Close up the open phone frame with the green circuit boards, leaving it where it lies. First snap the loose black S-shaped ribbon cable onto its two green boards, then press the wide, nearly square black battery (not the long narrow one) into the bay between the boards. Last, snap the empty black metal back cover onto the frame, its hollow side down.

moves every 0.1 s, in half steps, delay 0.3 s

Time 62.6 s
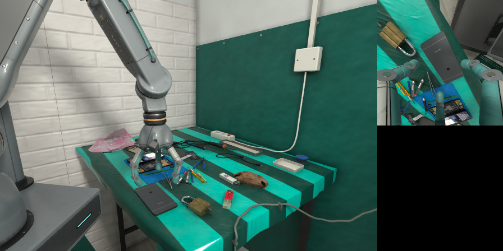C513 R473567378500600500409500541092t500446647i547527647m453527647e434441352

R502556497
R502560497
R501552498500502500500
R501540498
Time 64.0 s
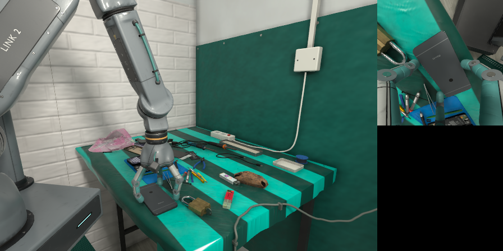C513 R473579378500600500410500543092t500446647i547527647m454527647e443447357

Rt500502499i494496499m505499499
Rt500505499i488493498m507497498
Ri487493498m509496498
hold
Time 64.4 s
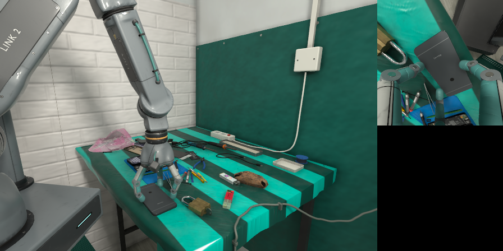C513 R473579378500600500410500543077t500455646i544525647m461521647e443447357

hold
hold
R501492498
R501484498
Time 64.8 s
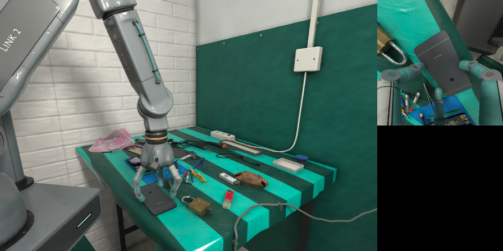C513 R473579378500600500409500542074t500457646i544525646m463517646e443447357

R500472500501506498500
R499462502502514497500
R498456508507524492500
R498454512511532488500
R497456517515538486500
